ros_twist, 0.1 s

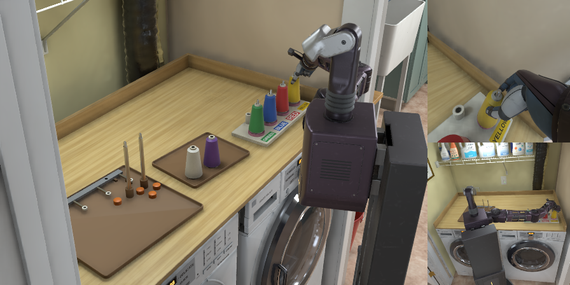R 184 -803 119, 40 -7 -91, -14 -99 2, 20, tips 15 16 105, 13 60 106, 5 38 53, -9 36 47, -18 35 43. Base. Camera 107 1213 1054, 16 -84 -52, -98 -19 0

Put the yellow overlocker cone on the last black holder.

twist: {linear: {x: 0.000, y: 0.000, z: 0.000}, angular: {x: 0.00, y: 0.00, z: 0.00}}
gripper: {position: 0.005}
thumb: {thumb_x: 0.000, thumb_y: 0.000, thumb_z: 0.000}
index: {index_x: 0.000, index_y: 0.000, index_z: 0.000}
middle: {middle_x: 0.000, middle_y: 0.000, middle_z: 0.000}
ring: {ring_x: 0.000, ring_y: 0.000, ring_z: 0.000}
little: {little_x: 0.000, little_y: 0.000, little_z: 0.000}
cmd_vel: {linear: {x: 0.000, y: 0.000}, angular: {z: 0.00}}
